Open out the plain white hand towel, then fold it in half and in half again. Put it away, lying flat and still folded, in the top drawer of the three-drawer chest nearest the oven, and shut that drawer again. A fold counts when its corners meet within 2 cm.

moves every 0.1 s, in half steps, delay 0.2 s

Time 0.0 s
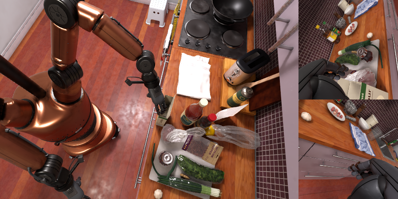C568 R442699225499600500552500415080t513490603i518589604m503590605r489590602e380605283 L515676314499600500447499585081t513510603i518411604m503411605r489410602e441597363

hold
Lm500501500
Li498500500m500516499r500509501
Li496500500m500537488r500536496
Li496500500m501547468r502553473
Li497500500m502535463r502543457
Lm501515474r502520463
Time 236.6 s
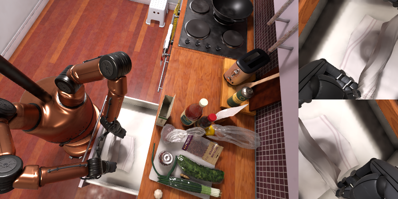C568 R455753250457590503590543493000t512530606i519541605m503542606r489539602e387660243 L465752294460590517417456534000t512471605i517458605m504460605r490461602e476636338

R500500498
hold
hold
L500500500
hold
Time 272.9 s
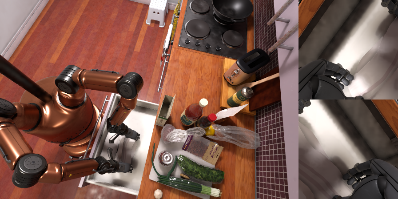C568 R479775249500600500599500484032t513517604i518562605m503562605r490563602e396679245 L488775292500600500404500526033t513483604i518438605m503438605r490437602e489663330

R498506500 L500506502
Rm500500501
hold
hold
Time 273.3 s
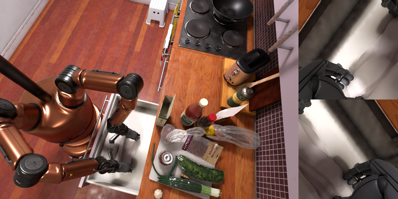C568 R479776249501600500599499484032t513517604i518562605m503562605r490563602e396680245 L488776292500600500404500527033t513483604i518438605m503438605r490437602e489665330

L498498501i500499501
Ri500501500m500501500 L496492501
L494494499
L494500499t500501501
L494506499
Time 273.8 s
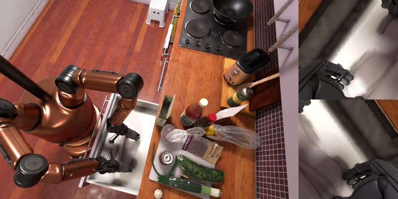C568 R479776249501600500599499484032t513517604i518562605m503562605r490563602e396680245 L487775292500600500404500526033t513483604i518437606m503438605r490437602e489664330

Rm500501501 L498510500i500500499
L500508500
hold
Lt500501499
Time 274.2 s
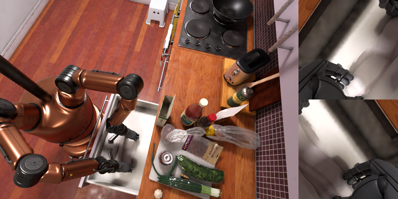C568 R479776249501600500599499484032t513517604i518562605m503562605r490563602e396680245 L487776292500600500404500526033t512483605i517438605m503438605r490437602e489665330

Li500501500
Rt500504500i500496500m500495500r500495500 Lt500495499i500504500m500505500r500505500
Lt500496500
Rt500505500i500495500m500495500r500495500 Li500504500r500505500
Rt500504500i500496500m500495500r500495500 Lt500497500i500504500m500505500r500505500
Rt500504500i500496500m500495500r500495500 Lt500497500r500505500
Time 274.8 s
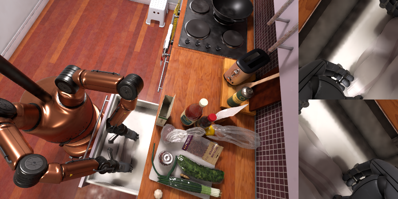C568 R479776249501600499599499484027t513519604i518559605m503558605r490558602e396680245 L487776292500600500404500526027t512481604i517441605m503442605r490442602e489665330

Rt500505500i500495500m500495500r500495500 Lt500496500i500504500m500505500r500505500
Rt500505500i500496500m500495500r500495500 Li500504500m500505500r500505500
Rt500505500i500495500m500495500r500495500 Lt501496500m500505500r500505500
Rt500506500i500495500m500495500r500495500 Lt501495500i500504500m500505500r500505500
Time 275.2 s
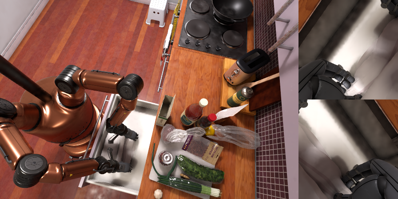C568 R479776249501600500599499484018t513522605i518554605m503552605r490552602e396680245 L486776291500600500404500526021t512479604i517444605m503446605r490448602e489665330

Rt500506500i500495500m500495500r500495500 Li500504500m500505500r500505500
Rt500507499i500495500m500495500r500495500 Lt500494500i500504500m500505500r500505500
Rt500508499i500495500m500494500r500495500 Lt500494500i500504500m500505500r500505500
Rt500504499i500494500m500494500r500495500 Lt500493499i500505500m500506499r500505500
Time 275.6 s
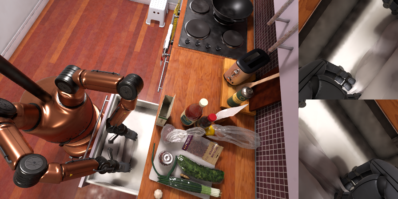C568 R479776249501600500599499484010t513525605i518549606m503547606r490546602e396680245 L486776291500600500404500526015t512477605i517448605m503452606r490454602e489665330

Ri500493499m500494499r500494500 Lt500497499m500506499r500505500
Ri500492498m500499499 Li500505500m500506499r500504500
Rt500509498i500495498m500497498 Li500506500m500506500
Rt501517495i499492497m500495498 Li500506499m500501499
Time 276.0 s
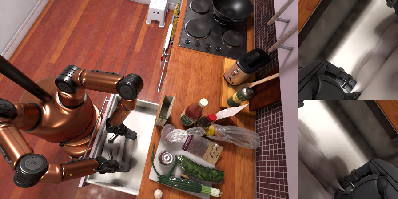C568 R479776249501600500599499484006t513525605i518544606m503543606r489540603e396680245 L487776291500600500404500526010t512476605i517452606m503455606r490460603e489665330

Rt502524492i499489495m501493497 Li501507498
Rt502526491i499488495m501492497 Lt501493499i500504499m500504499
Rt502526490m501492496 Lt502486496i499507497m500507498
Lt502479493i499511495m501508496
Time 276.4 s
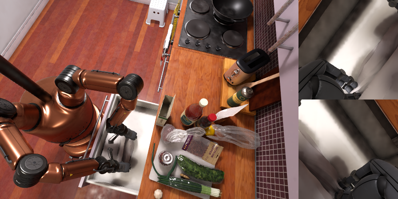C568 R479776249501600500599499484003t513526605i519541605m504543606r490538603e396680245 L487776291500600500404500526007t512477605i518457606m503456606r490461602e489665330

Rt502526490 Lt502477492i499512495m501508496
hold
hold
Rm500492496 Lt502478492i498512495m501508496
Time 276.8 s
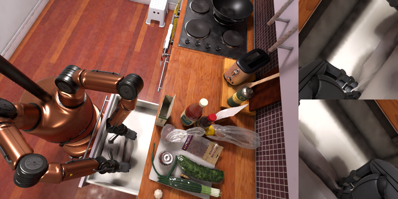C568 R479776249501600500599499484001t513526605i522539604m504542606r490538603e396680245 L487776291500600500404500526003t513474604i518458605m503459606r490461602e489665330

Lm501509496
hold
Lt502477492i498512495
Li498512494
Lt502476491i497512494
hold
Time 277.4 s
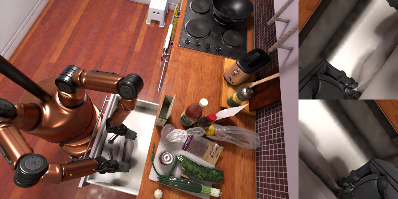C568 R479776249501600500599499484001t513526605i522539605m505542606r490538603e396680245 L487776291500600500404500526001t513474605i520460605m502461606r490461602e489665330

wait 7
R498500500 L500500500
R498492500 L500492500
R498484500 L500484502502502500500
R498476500500498500500 L498476501e492470500
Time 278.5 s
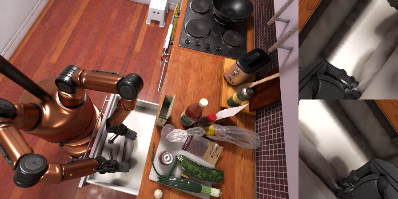C568 R479776249500600500599499484001t513526605i522539605m505542606r490538603e396680245 L487776292500600500404500526001t513473605i520459605m502461606r490461602e489664330

R498470500 L498472500500502500500e490468500
R498470500500498500500 L500470500
R498464500500496500500 L502464499500504500500
R496458499500496500500 L503458497500506500500
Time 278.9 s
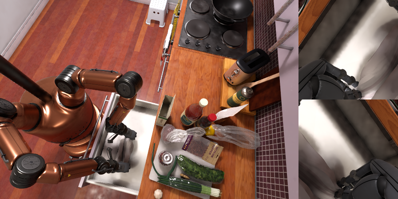C568 R479771249500600500599500485001t514527605i522539604m505542606r490538603e395675245 L486771291500600501404500528000t514473605i520459605m502461606r490461602e487659330

R497456497500496500500e497456512 L503456497500506500500
R497458495500496500500e495458511 L503458497500504500500
R499464498e494468507 L502464499500504500500
R497472497500498500500e493478503 L500472498500504500500
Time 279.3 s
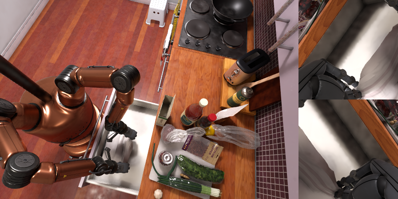C568 R478764248500600500599500487001t514527605i522539604m505542606r490538603e394667246 L487764291500600500405500530000t514473605i520459605m502461606r490461602e484650333

R498484500 L500484498
Rt501526490
hold
hold
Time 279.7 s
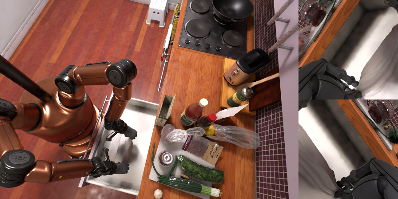C568 R478757248500600500599500489001t514527605i522539604m505542606r490538603e393662247 L487757290500600500406500533000t514473605i521459605m502461606r490461602e481644335

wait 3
R502484499 L502484499
R505466495500498500500 L507466497500502500500
R508450494 L509450496500504500500
R508442492 L512442494
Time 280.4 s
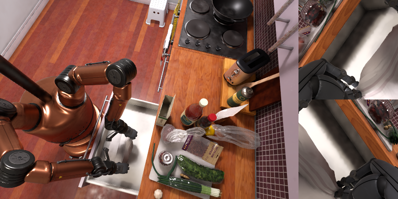C568 R478757248500600500599500489001t514527605i522539604m505542606r490538603e393662247 L488756290500600501406500533000t514473605i521459605m502461606r490461602e480643335

R510438490500498500500 L514438493500502500500
R512438491 L514438493500504500500
R514436491499498496500 L516438493499504498500
R516434491499498494500 L518436494497502493500
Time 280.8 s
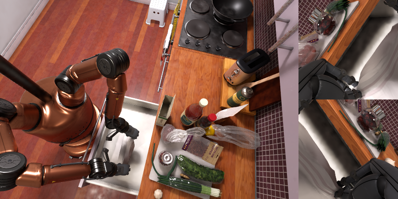C568 R480745246500600500599500490001t514527605i522539605m505542606r490538603e389659245 L490745289500600500406500535000t514473605i521459605m502461606r490461602e473632339

R518434494500498492500 L520434494498502491500
R520432492498498489500 L522432495496502489500
R524432493499498487500 L523432497494502488500
R524434495499500487500 L525434498496500489500
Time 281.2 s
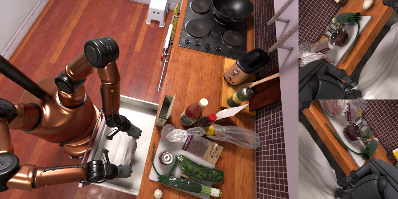C568 R484730244504600500600496492001t514527605i522539605m505542606r490538603e386656244 L494730287504600499407504537000t514473605i521459605m502461606r490461602e463623344

R526436494499500487500e496496499 L526438494496500489500
R528440492499498485500 L528440494494502488500
R531446491499498485500 L532444493495502487500
R533450491499500485500 L534448494495500487500
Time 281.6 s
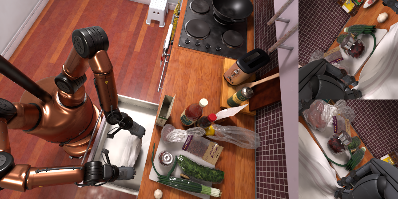C568 R490715243513599499599487492001t514527605i522539605m505542606r490538603e385653245 L500715286512599496408513537000t514472605i521458605m502461606r490461602e455617349

R532462493499500487500 L532462493496500489500
R530476493498500491500 L530476495496500493500
R524490493499500494500 L526490496497500495500
R518498494 L519498496
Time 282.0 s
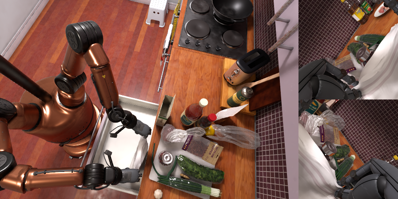C568 R496706241522597498597478493001t514527605i522540605m505542606r490538603e386654245 L507705284520598492410522537000t514472605i521458605m502461606r490461602e451615352

R509500496
L502500500
L500500502500500498500
hold
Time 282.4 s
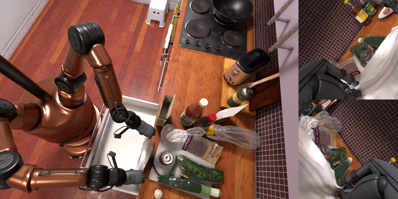C568 R502704240526597498596474493001t514527605i522540605m505542606r490538603e389657246 L512704283523597491410525537000t514472605i521458605m502461606r490461602e453616351

hold
hold
hold
hold
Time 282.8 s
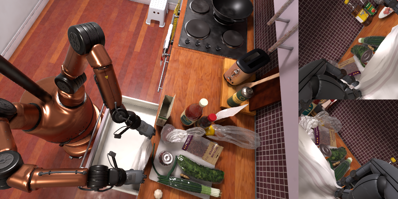C568 R502704240526597498596474493001t514527605i522540605m505542606r490538603e389657246 L512704283524597491411526537000t514472605i521458605m502461606r490461602e453616351

hold
hold
hold
hold
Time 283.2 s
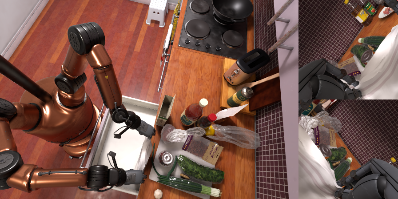C568 R501704240526597498596474493001t514527605i522540605m505542606r490538603e389657246 L512704283524597491411526537000t514472605i521458605m502461606r490461602e453616351

hold
hold
hold
hold
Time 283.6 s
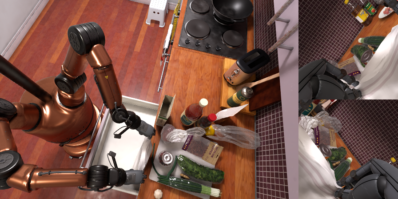C568 R501704240526597498596474493001t514527605i522540605m505542606r490538603e389657246 L512704283524597491411526537000t514472605i521458605m502461606r490461602e453616351

hold
hold
hold
hold
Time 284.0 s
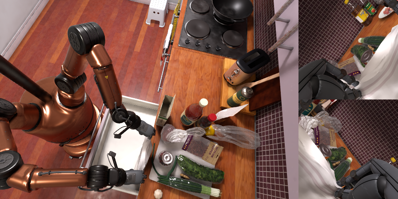C568 R501704240526597498596474493001t514527605i522540605m505542606r490538603e389657246 L512704283524597491411526537000t514472604i521458605m502461606r490461602e453616351

hold
hold
hold
hold
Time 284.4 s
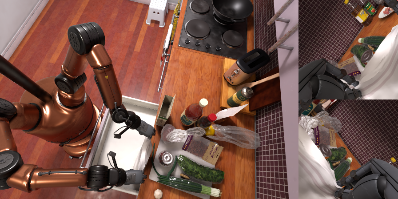C568 R501704240526597498596474493001t514527605i522540605m505542606r490538603e389657246 L512704283524597491411526537000t514472604i521458605m502461606r490461602e453616351

hold
hold
R500508500 L498506501500500502500
R500516500500500502500 L498514501
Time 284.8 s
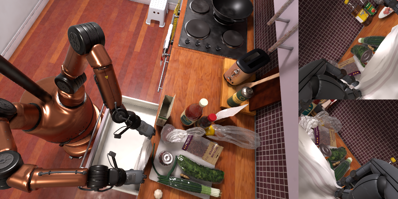C568 R501704240526597498596474493001t514527605i522540605m505542606r490538603e389657246 L512704283524597491411526537000t514472604i521458605m502461606r490461602e453616351

R498526501501500504500 L498520501501500504500
R496530501501500506500 L496522501503500505500
R483526504500500508500 L485518505504500507500
R472516508500500510500 L472514508506500512500
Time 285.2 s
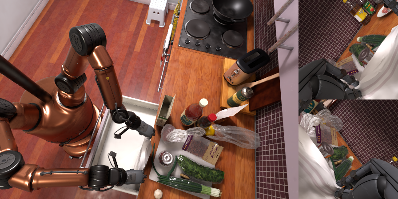C568 R501707240524597498597476493001t514527605i522540605m505542606r490538603e390658246 L511707283522597491410524537000t514472604i521458605m502461606r490461602e454617350

R463510510501500513500 L465510508505500513500
R461510509501500515500 L463508510505500513500
R461510509501500515500 L463506510506500512500
R461510509501500515500 L463506508506500512500
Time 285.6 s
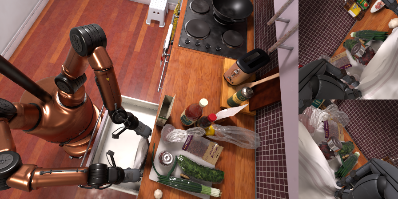C568 R496712242517599498598483493001t514527605i522540605m505542606r490538602e388656246 L506710284515599494409516537000t514472605i521458605m502461606r490461602e454617350

R459512509502500517500 L461512509505500513500
R461512509502500517500 L461516509507500516500
R461514509500498518500 L463518510508500518500
R463516508500498518500e491500494 L463520508506500518500
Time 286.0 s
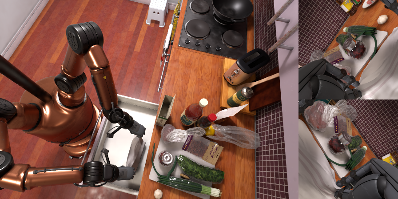C568 R487714244506600499600494492001t514527605i522539605m505542606r490538602e385652245 L498712286505600498408506538000t514472605i521458605m502461606r490461602e451615351

R470514507501500515500 L468518507505502513500
R476512505501500513500 L476514507506502512500
R485506503 L487508505
hold
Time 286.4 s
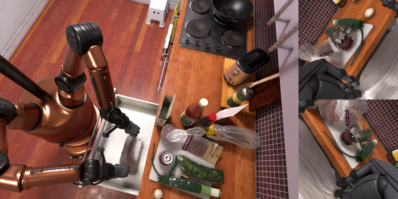C568 R479718246493600500599507493001t514527605i522539605m505542606r490538602e383651244 L490716288493600503408493538000t514472605i521458605m502461605r490461602e451615351

hold
R500498500
hold
hold
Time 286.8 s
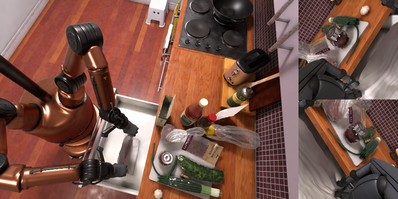C568 R477719246490600500599510493001t514527605i522539605m505542606r490538602e382651244 L488718289490599504408489538000t514472605i521458605m502461605r490461602e452615350

hold
hold
hold
hold
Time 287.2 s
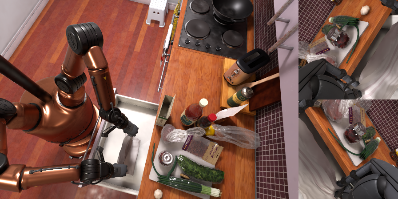C568 R477719246490600500599510493001t514527605i522539605m505542606r490538602e382651244 L488718289490599504408489538000t514472605i521458605m502461605r490461602e452615350

hold
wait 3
R498500500 L498500501
R492508500501500504500 L491510502501500504500
R485518503502500509500 L483520504503500507500
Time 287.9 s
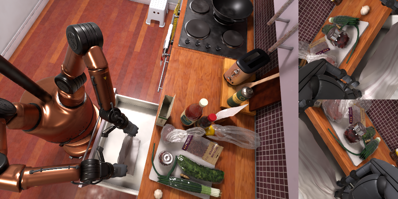C568 R477719246490600500599510493001t514527605i522539605m505542606r490538602e382651244 L488718289490599504408489538000t514472605i521458605m502461605r490461602e452615350

R479528503501500513500 L476528507506500512500
R474532504501500515500 L470534507507500514500
R472534506501500515500 L468538507505500513500
R472536506501500515500 L468540507505500513500
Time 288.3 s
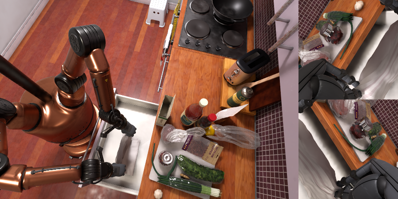C568 R474722247485599501599515493001t514527605i522539605m505542606r490538602e383652244 L484721289485599506409484538000t514472605i521459605m502462605r490461602e453616349

R470538505500500516500 L468540507507500516500
R470540505500500516500 L465542508507500516500
R470542507502500517500 L465542508507500516500
R468544507502500519500 L468542507507500516500
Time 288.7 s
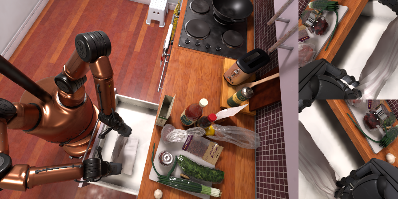C568 R466731248472596502596528493001t514527605i522539604m505541606r490538602e383653244 L476731291473596511412471537000t514472605i521459605m502462605r490461602e458619346

R470542505500498518500 L468544507507500516500
R472540506500498516500 L468542507507500516500
R474536504501500515500 L472536506507500514500
R479528503502500511500 L480528506506500512500
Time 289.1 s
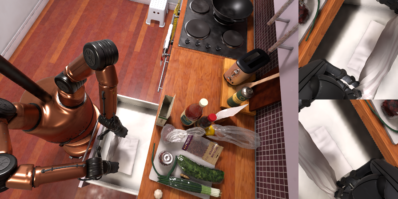C568 R460740250460591503591540493001t514527605i522539604m505541605r490538602e385656244 L468740293463591516416459535000t514472605i521459605m502462605r490461602e464624341

R489514502501500506500 L489514504
hold
hold
hold
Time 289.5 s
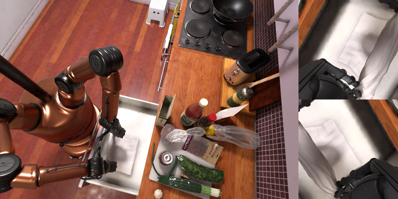C568 R456745250453588503588547494001t514527605i522539604m505541605r490538602e387658244 L464745293457588519418453533000t514472605i521459605m502462605r490461602e468628337

hold
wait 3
R496508499 L496510501
R492518498e496512491 L492520500
R490528498500500498500 L492528500498500500500
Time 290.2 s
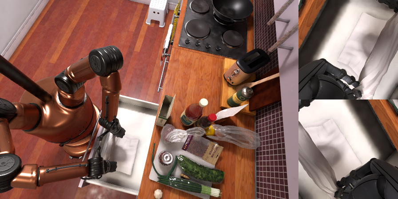C568 R456745250453588503588547493001t514527605i522539604m505541605r490538602e387658244 L464745293457588519418453533000t514472605i521459605m502462605r490461602e468628337

R493534496499500496500 L496534499497500495500
R510530492499500487500 L511530496495500487500
R527522490499500477500 L528524494492500480500
R536520488498500475500 L536520494491500477500
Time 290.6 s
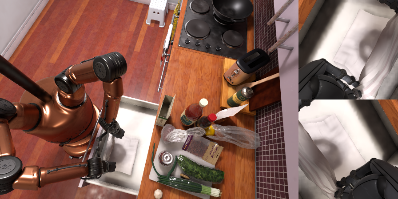C568 R454752250455589503589545493001t514527605i522539604m505541605r490538602e386661242 L463752293459589517417455534000t514472605i521459605m502462605r490461602e472632334

R536520488498500475500 L537520492491500477500
R538518488498500473500 L537520492489500475500
R536518486497500470500 L537520492490500473500
R534520487497500470500 L534518494488500473500
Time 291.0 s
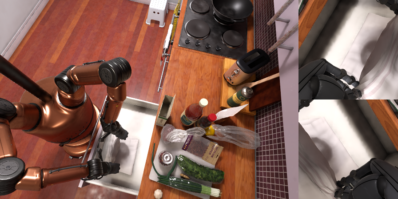C568 R462757248472596502596528493001t514527605i522539605m505542606r490538602e387664241 L471757291474596512411472536000t514472605i521458605m502462605r490461602e476638332

R531518489497500470500e511504507 L532518495488500473500
R527514490498500473500t501526490e512502509 L526516496489500477500
R520512492499500479500e510502509 L521512497492500482500i495514494
R511506498501500488500e505500505 L513506499494500488500
